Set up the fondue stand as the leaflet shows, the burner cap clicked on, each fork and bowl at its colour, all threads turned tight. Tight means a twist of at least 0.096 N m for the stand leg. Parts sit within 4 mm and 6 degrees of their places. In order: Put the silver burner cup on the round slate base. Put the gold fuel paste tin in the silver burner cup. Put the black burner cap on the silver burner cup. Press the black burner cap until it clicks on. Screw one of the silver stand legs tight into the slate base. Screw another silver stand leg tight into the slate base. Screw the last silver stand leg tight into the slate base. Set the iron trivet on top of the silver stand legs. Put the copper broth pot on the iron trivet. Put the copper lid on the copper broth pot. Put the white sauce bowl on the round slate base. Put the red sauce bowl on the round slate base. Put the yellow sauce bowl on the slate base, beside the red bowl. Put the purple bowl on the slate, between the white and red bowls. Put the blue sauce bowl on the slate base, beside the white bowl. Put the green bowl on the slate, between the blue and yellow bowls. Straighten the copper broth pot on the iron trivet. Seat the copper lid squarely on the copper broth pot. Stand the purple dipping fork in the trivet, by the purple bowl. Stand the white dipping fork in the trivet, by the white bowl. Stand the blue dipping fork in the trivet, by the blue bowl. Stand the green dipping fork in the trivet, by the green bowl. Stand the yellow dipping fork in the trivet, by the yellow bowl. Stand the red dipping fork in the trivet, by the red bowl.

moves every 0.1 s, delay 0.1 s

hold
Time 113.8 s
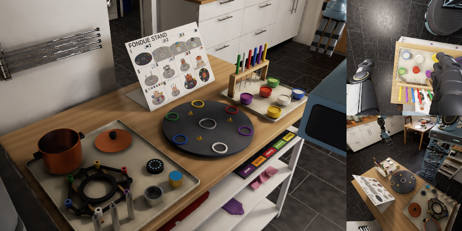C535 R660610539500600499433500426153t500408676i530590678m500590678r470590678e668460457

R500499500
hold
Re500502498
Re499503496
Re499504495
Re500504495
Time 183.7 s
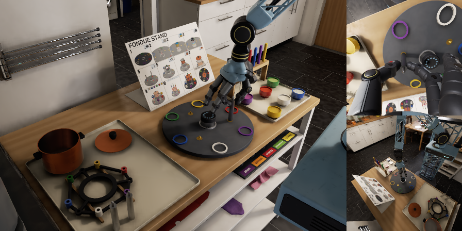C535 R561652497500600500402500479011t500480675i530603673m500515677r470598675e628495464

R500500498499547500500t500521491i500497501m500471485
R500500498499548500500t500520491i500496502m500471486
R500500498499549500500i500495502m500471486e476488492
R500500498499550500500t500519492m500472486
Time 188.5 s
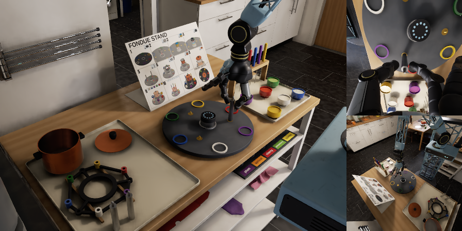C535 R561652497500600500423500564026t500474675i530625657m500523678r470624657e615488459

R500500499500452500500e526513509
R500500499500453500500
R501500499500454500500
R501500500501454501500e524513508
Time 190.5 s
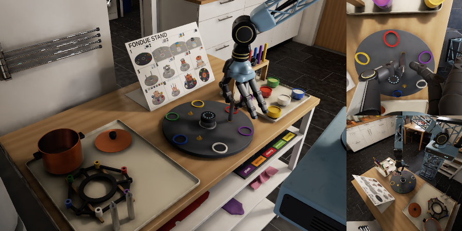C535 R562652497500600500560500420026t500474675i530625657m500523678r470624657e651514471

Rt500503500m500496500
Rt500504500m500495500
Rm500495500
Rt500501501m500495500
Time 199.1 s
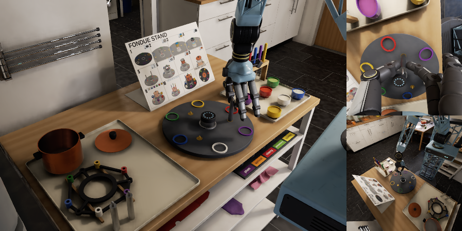C535 R562652497500600500540500408014t500478676i530603673m500515677r470604673e564482440

R500485499500489500500t500492500i500512492m500513501r500513491
R500476499500483500500t500491500i500515489m500510501r500514490
R501471500499479500500t500496500i500514489r500513490
R496473495499480500500t500500501i500510492r500507494
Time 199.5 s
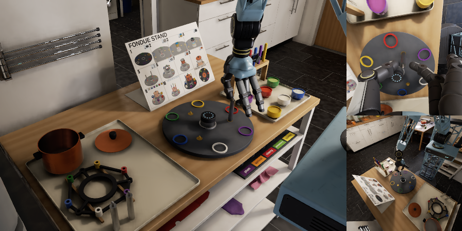C535 R562644497500600500558500418032t500470676i530615664m500526677r470616664e569477435

R488478486500485500500t500502500i500507495r500506495e509484481
R478482474500484500500i500504497r500504496e504484477
R471484464500479500500e500485473
R465487457499475499500r500502498e498486471
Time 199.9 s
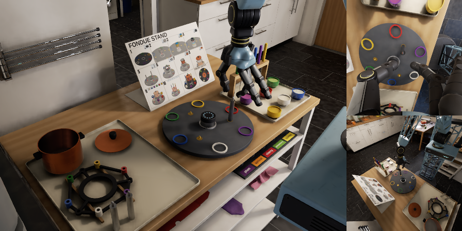C535 R555635489500600500578500437032t500471676i530624657m500526678r470623659e571469425

R463489454499473499500
R462492453499473500500
R462493453499473500500
R462494454500473500500
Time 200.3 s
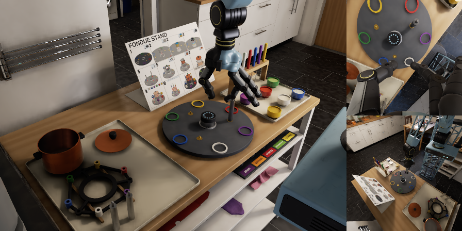C535 R539630469501600500596499473032t500471676i530624657m500526678r470625657e569465413

R462496453500472500500
R462496454499472500500
R462497453499473499500e494497486
R462498453499473500500e492499487
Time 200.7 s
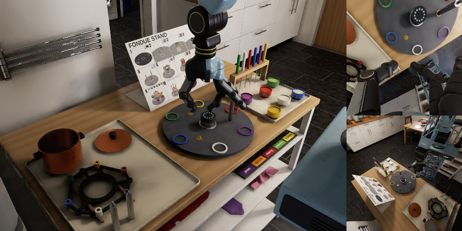C535 R522628449502600501599498516032t500471676i530624657m500526678r470625657e565463404

R463498453499473500500e490500486
R463498453500473500500e489501487
R462499453500473500500
R462500453499472500500
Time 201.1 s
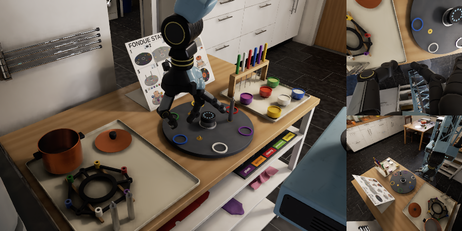C535 R505628428502600502584497555032t500471676i530624657m500526678r470625657e560463397

R462501453499472500500
R463502453500473500500
R463502453500473501500
R463504452500473501500
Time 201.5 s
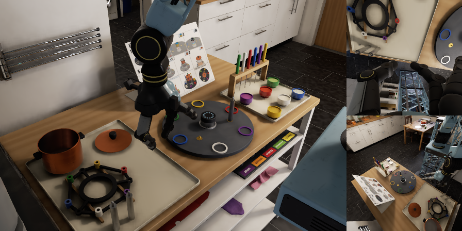C535 R489628408502600503554496584032t500471676i530624657m500526678r470625657e552466392

R462505453500473500500e478512495
R464507454500473500500e476514496
R465509457499474501500
R471513463499479501500
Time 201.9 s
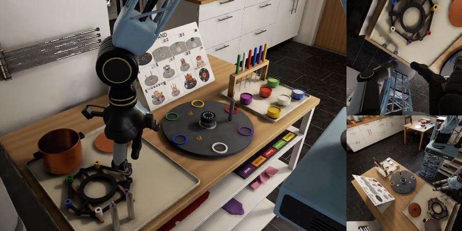C535 R472631388501600504515496599032t500471676i530624657m500526678r470625657e541472389

R480516474500485500500
R489518485500492501500
R496518495499497501500
R501514500
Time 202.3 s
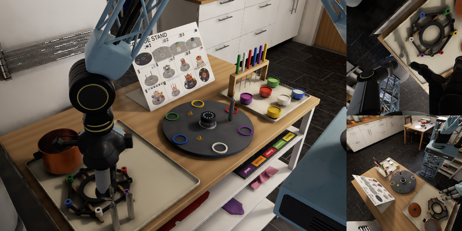C535 R464638378500600504495496600032t500471676i530624657m500526678r470625657e532478387

R501508501
R501503500
hold
R500500501
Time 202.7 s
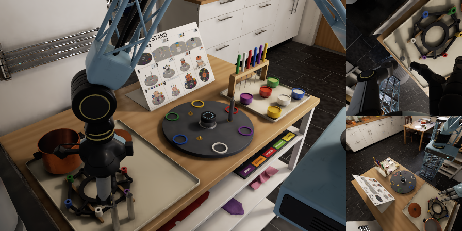C535 R464641378500600503495497600032t500471676i530624657m500526678r470625657e531479387

hold
hold
R502492498500496500500
R505483495500490500500
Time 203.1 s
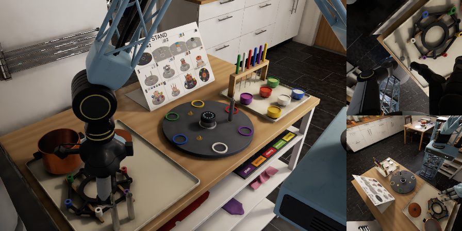C535 R464640378500600503493497600032t500471676i530624657m500526678r470625657e532478388

R512480488500479500500
R517484482500469500500
R520491478500462500500e515490507
R520497478500461500500e510495508
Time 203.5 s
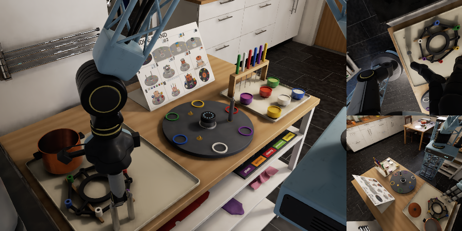C535 R471633370498600503451496587032t500471676i530624657m500526678r470625657e539473389

R516507483500470500500e500501506
R511516488500481500500
R505519494499491500500
R501515498
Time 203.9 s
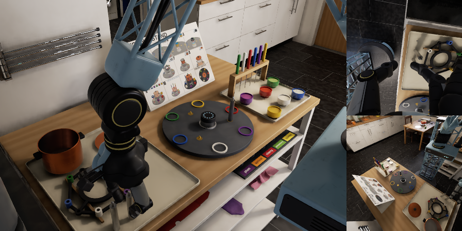C535 R476639365497600503426496567032t500471676i530624657m500526678r470625657e537475390

R501509501
R500506501
hold
hold
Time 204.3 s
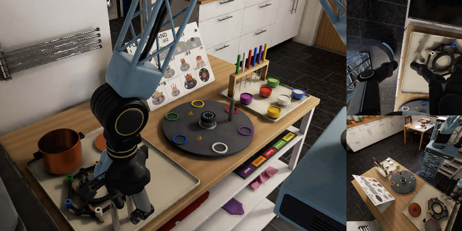C535 R476642365497600502426496567032t500471676i530624657m500526678r470625657e535476390

hold
hold
hold
R499492504500495500500
R496485508500489500500
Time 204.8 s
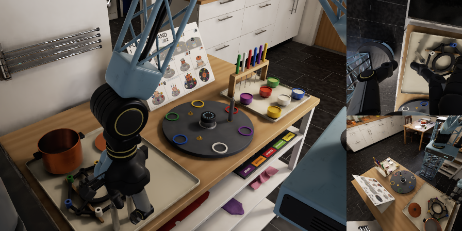C535 R475641365497600502424496565032t500471676i530624657m500526678r470625657e536476391

R492483517500478500500
R489486525500468500500
R486490529500463500500
R486493529500462500500
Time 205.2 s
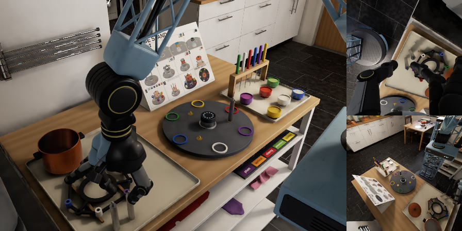C535 R471634375496600501404496526032t500471676i530624657m500526678r470625657e540476404

R486495529500462500500e505515543
R486499529500462500500e504518544
R487503528500464501500e502520540
R490510522500472501500
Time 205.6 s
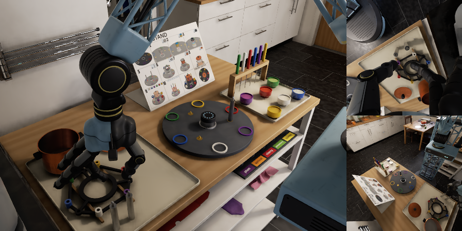C535 R465634387496600499405496470032t500471676i530624657m500526678r470625657e542484422

R493515514500481500500
R496516506501491500500
R500515502
R501510499500500500500
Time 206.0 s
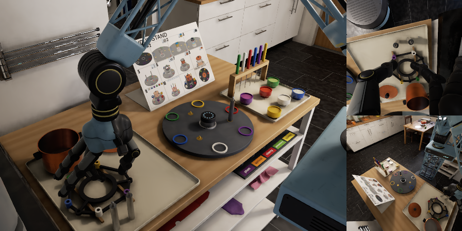C535 R463640391497600498412497453032t500471676i530624657m500526678r470625657e539490427

R501505499
R500502500
hold
R500500500
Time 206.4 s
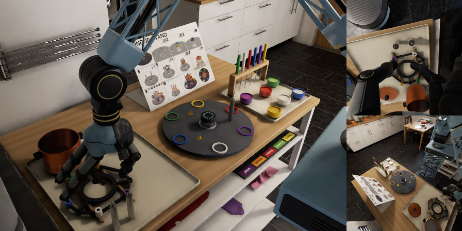C535 R463642391497600498412497453032t500471676i530624657m500526678r470625657e538491428

hold
hold
R501498500
R502491504500498501500
R503483511500495501500
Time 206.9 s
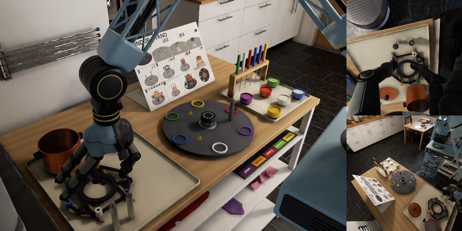C535 R463641391497600498412496453032t500471676i530624657m500526678r470625657e539489428

R507483523500489500500
R510489533500484500500e524502527
R509499531500485500500e518507527
R507507523500489500500
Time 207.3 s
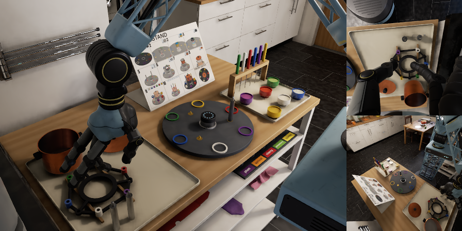C535 R467635402497600498422496438032t500471676i530624657m500526678r470625657e549489437

R503513511500494500500
R501514504
R501511500
R500506499
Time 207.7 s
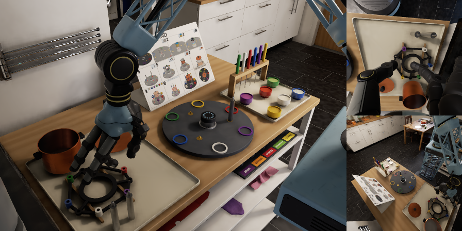C535 R468641406497600497427496432032t500471676i530624657m500526678r470625657e548493440

R500502500
hold
R500500500
hold
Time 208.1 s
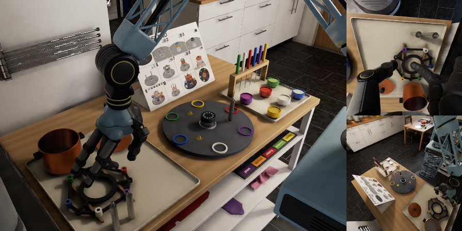C535 R468642406497600497427496432032t500471676i530624657m500526678r470625657e547493440

hold
hold
R501491503
R501483508
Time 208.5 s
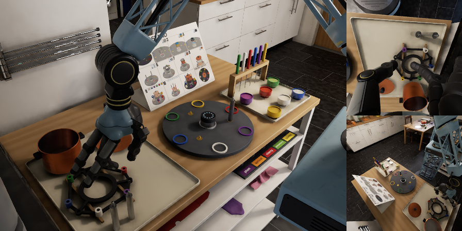C535 R468641406497600497427496432032t500471676i530624657m500526678r470625657e548492440

R501483519
R501489528
R501501527
R501510517
